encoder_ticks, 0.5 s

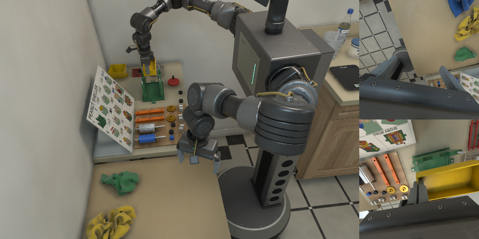R joints 105 49 -119 93 -72 9 -43, 530 -415 192, -1 0 -100, -6 -100 0, 2. L joints 136 49 -130 132 -69 19 -136, 401 341 313, 0 0 -100, 84 -54 0, 110. Torso joints 849. Base. Camera 508 874 1059, -7 -71 -70, -99 16 -6
3248,2607,692,3111,1225,2155,1557,2,3598,2607,567,3554,1265,2263,498,110,849,0,0,2048

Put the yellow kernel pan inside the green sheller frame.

3182,2595,691,3088,1276,2117,1553,0,3598,2610,566,3552,1265,2263,495,110,849,0,0,2048
